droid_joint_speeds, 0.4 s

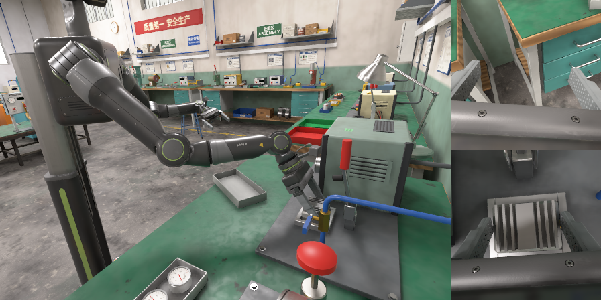R joints 39 24 52 -2 -66 44, 700 -472 46, 41 -40 -82, -71 -71 0, 83. L joints 18 39 69 104 -71 85, 588 333 116, 45 -81 -37, -89 -39 -21, 110. Torso joints 789. Camera 337 -1002 445, 19 92 -34, 97 -22 -6

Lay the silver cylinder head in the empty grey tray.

[-0.35, -0.14, 1.00, -0.03, -0.58, -0.11, 0.36, 0.00, 0.00, 0.00, 0.00, 0.00, 0.00, 0.00, 0.000]
